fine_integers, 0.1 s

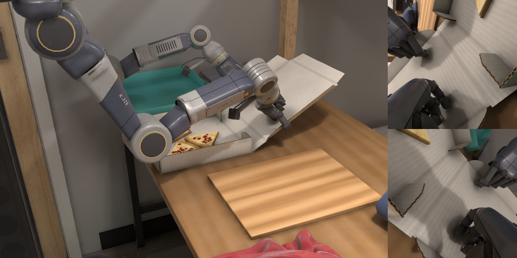R 635 -108 61, 60 -14 -79, 6 99 -13, 34, tips 18 11 111, 16 76 108, 7 43 74, -10 40 66, -21 39 59. L 635 114 60, 59 14 -79, -7 99 13, 34, tips 16 -11 111, 16 -76 108, 6 -44 75, -10 -40 66, -22 -39 59. Base. Camera 48 -1061 621, 29 84 -46, 94 -35 -5
63510,-10830,6056,191,24917,-1868,3386,1835,1076,11088,1606,7612,10800,659,4313,7401,-981,3994,6621,-2106,3882,5923,63499,11370,5967,-368,24927,1881,3359,1577,-1118,11094,1605,-7582,10823,638,-4373,7450,-1008,-4007,6579,-2165,-3903,5920,0,0,0

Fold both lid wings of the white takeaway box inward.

64454,-9866,4482,-36,25198,-3544,3306,1627,1483,10735,1506,8261,11202,661,4312,7391,-992,3994,6550,-2120,3931,5894,64442,10474,4304,-123,25256,3601,3416,1528,-1421,10853,1455,-8335,11220,638,-4304,7489,-1012,-4014,6543,-2100,-3888,5906,-13,0,0
